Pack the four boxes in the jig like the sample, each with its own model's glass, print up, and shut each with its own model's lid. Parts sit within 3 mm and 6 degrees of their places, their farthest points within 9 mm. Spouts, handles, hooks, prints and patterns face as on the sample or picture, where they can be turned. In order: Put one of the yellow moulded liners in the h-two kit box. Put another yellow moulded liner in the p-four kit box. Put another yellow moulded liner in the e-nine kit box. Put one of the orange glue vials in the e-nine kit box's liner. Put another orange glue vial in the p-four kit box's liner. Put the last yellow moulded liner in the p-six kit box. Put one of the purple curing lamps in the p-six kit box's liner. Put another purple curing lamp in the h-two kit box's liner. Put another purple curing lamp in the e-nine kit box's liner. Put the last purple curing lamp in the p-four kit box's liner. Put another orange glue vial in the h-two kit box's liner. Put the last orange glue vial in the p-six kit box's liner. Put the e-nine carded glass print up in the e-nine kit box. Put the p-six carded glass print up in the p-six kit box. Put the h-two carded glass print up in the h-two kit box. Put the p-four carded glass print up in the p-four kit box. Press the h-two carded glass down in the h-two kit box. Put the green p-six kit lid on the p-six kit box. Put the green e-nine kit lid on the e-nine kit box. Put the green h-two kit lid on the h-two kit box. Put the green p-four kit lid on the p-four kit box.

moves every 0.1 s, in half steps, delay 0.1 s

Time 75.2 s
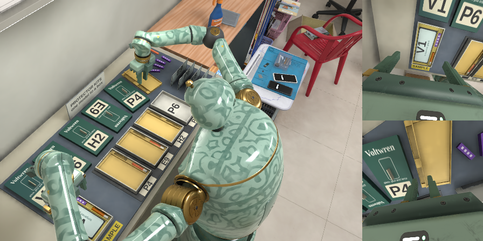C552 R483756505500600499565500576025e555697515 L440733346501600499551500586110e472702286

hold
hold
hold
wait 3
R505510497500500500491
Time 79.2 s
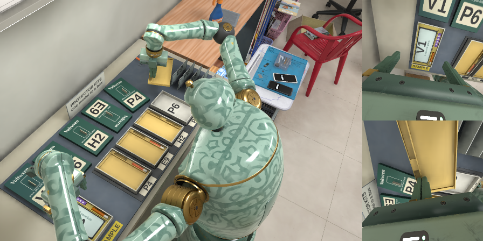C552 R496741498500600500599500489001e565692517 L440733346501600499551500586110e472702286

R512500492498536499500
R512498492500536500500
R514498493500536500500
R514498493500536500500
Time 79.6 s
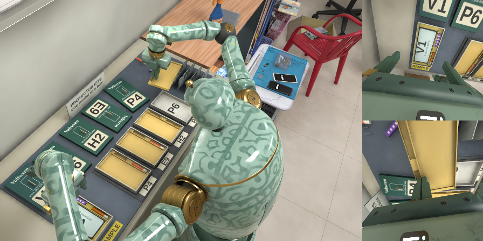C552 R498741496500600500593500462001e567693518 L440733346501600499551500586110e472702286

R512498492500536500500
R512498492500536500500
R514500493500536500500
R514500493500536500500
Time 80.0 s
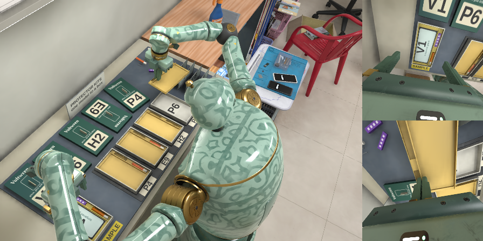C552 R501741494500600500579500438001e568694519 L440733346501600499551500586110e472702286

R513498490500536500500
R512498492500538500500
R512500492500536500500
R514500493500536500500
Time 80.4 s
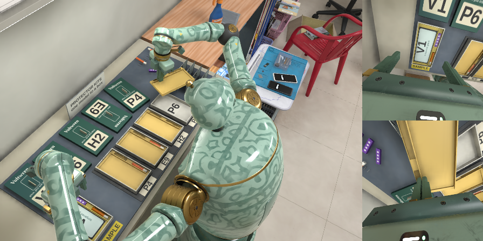C552 R503741493500600500558500419001e570695520 L440733346501600499551500586110e472702286

R515498492498536499500
R516498490498536499500
R516498490500536500500
R516500490500536500500
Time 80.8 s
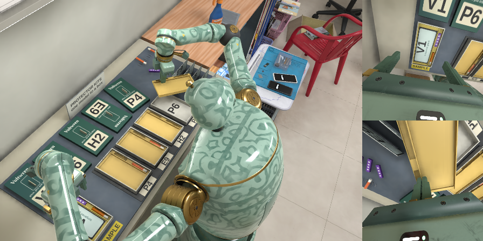C552 R506741491500600499533499406001e572696520 L440733346501600499551500586110e472702286

R515504492500536500500
R513508490500536500500
R513512490500538500500
R515518492500536500500
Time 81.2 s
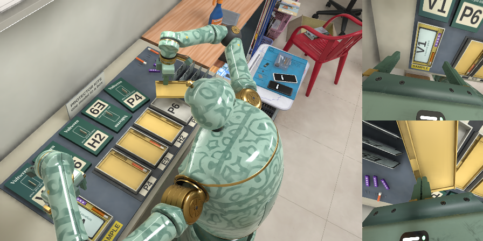C552 R509742489500600500506500400001e573698521 L440733346501600499551500586110e472702286

R515524492500536500500
R515530492498536499500
R513536490498536499500
R513538490500536500500
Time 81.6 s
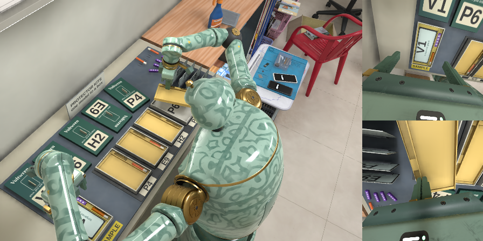C552 R512747487500600500478500402001e575702523 L440733346501600499551500586110e472702286

R515536492500534500500
R511528493500526500500
R507518495500518500500
R504508498500510500500
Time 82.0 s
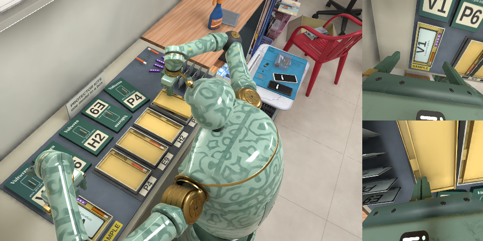C552 R515755486500600500455500411001e576706524 L440733346501600499551500586110e472702286

hold
hold
hold
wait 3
R499498502503500500500
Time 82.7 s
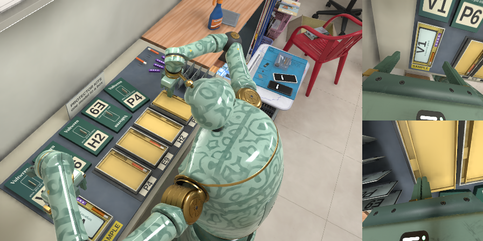C552 R516756485500600500451500413001e577707524 L440733346501600499551500586110e472702286

R496498507507500501500
R494496510510500501500
R495498509508500499500
R499504504
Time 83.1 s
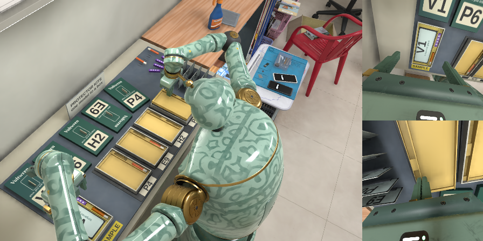C552 R514756487500600505451504413001e575706524 L440733346501600499551500586110e472702286

R502508501
R504506495
R503502490
R502504491497500500500
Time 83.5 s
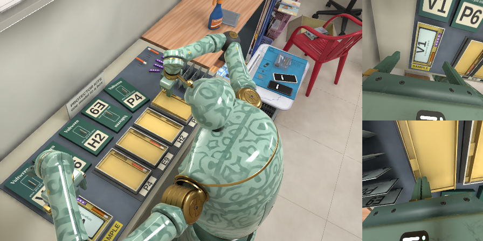C552 R515757487500600506451505413001e575706523 L440733346501600499551500586110e472702286

R501508498494500500500
R503510500492500501500
R503510500493500502500
R502510501496500502500
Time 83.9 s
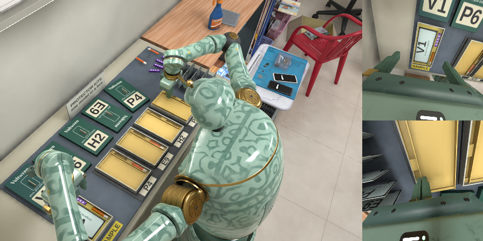C552 R515759486500600501451501413001e576708524 L440733346501600499551500586110e472702286

R500512503
R500514503
R499516502
R500514500
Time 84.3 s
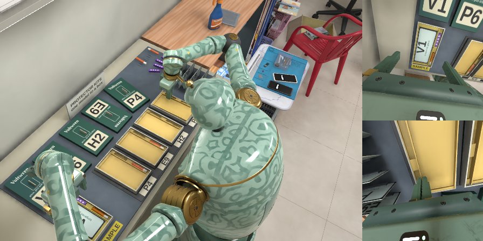C552 R515761487501600500451500413001e576709524 L440733346501600499551500586110e472702286

R503510500
R502510501
hold
R500500500500500500500
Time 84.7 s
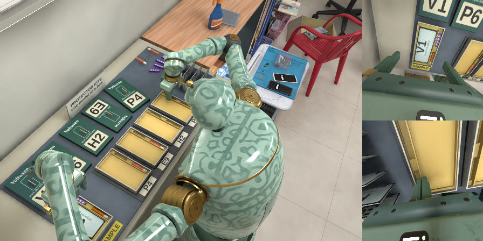C552 R515763487499600501451500413001e577710524 L441732346501600499551500586110e472702286

hold
hold
hold
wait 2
R503500500500500497510
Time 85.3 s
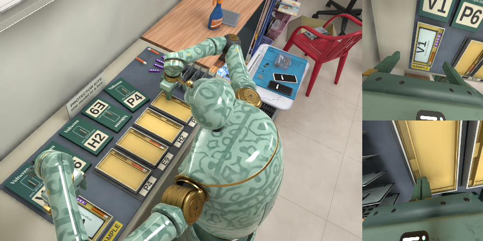C552 R514763487499600501451500413001e577710524 L440733346501600499551500586110e472702286

R503500500500500497508
R500500500498500499500
hold
R500496500
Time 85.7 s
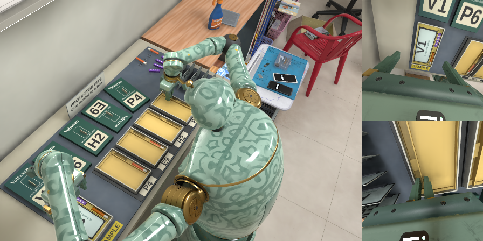C552 R514763487500600500450500413009e576710524 L440733346501600499551500586110e472702286

R502478501
R500456506500500500525
R500440531500502500500
R498432558
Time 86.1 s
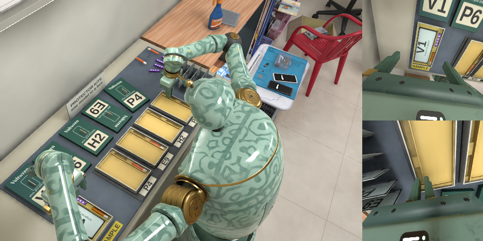C552 R514757488500600500450500413026e577708524 L440733346501600499551500586110e472702286

R497438578500504500500
R498452590501504498500
R498472598501504498500
R497490602501506498500
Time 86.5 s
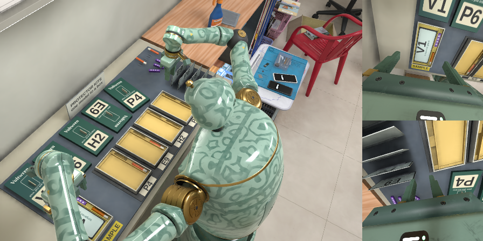C552 R514744506500600500448500415034e582703524 L440733346501600499551500586110e472702286

R496506604501506498500
R496520604503506500500
R497532602503504500500
R497538600501504498500
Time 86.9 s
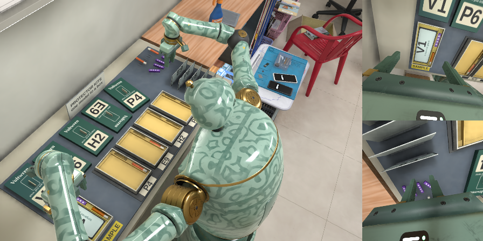C552 R513747528501600499444500417034e584703524 L440733346501600499551500586110e473702286

R497540594501504498500
R496538588503504500500
R497534576502504501500
R498526558502504501500
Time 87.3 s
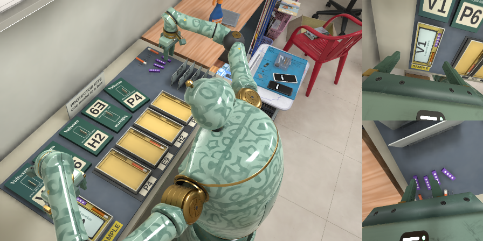C552 R512754548501600499442500419034e579706524 L440733346501600499551500586110e473702286

R499518541503502500500
R499512526
R498506512
hold
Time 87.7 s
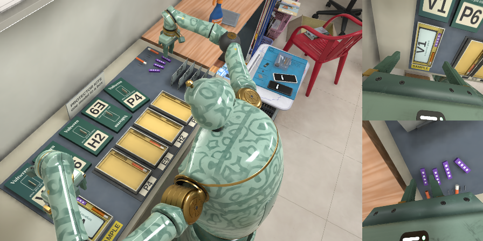C552 R512758556501600499441500419034e575708524 L440733346501600499551500586110e472702286

hold
hold
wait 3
R501508496500500500489
R501516493
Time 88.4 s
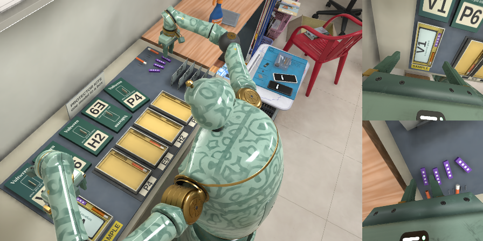C552 R511758557501600499441500419034e575708524 L440733346501600499551500586110e472702286

R498516493
R498514493
R500520494
R501528498
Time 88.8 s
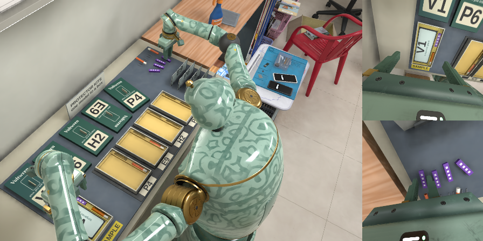C552 R511762555501600499441500419023e575710524 L440733346501600499551500586110e472702286

R500518500
R500504500
R501498498
R501500498500500500486
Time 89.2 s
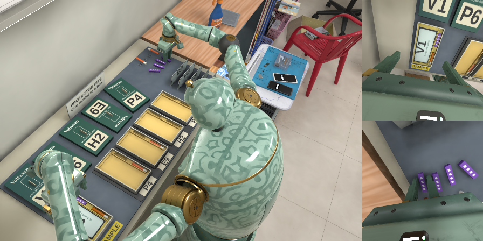C552 R511766555501600499441500419023e576711524 L440733346501600499551500586110e472702286

hold
hold
hold
R501494498
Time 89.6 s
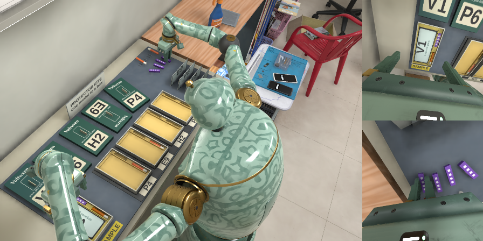C552 R511766555501600499441500419012e576712524 L440733346501600499551500586110e472702286

R501474498500500500496
R502454491
R504442464
R507440436500498500500
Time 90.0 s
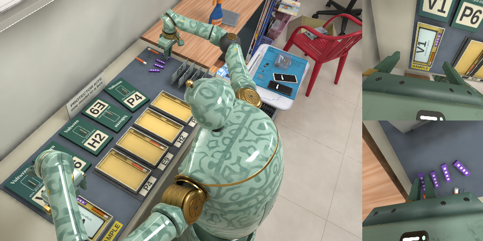C552 R511759553501600499441500419012e576709524 L440733346501600499551500586110e472702286

R510440417500496500500
R509444408497494500500
R510452404497494500500
R510460401498496499500e514480499
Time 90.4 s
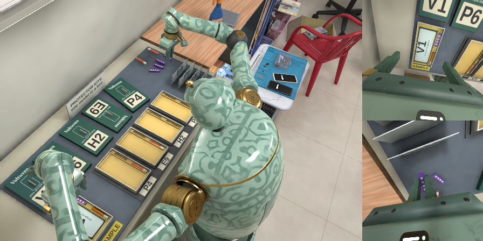C552 R513747535501600500444500417012e582704524 L440733346501600499551500586110e472702286

R511472397498496499500e508484496
R509486393498494499500e504492498
R509502393497494500500
R510516396497496500500
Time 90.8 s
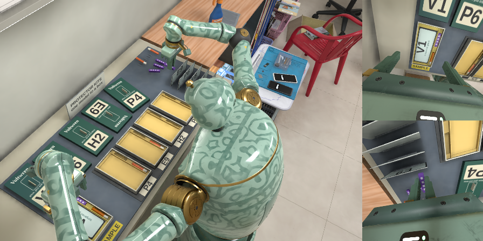C552 R515742513501600501447501415012e584701523 L440733346501600499551500586110e472702286

R510532407497496500500
R510546417497496500500
R506548434
R504542451497498500500
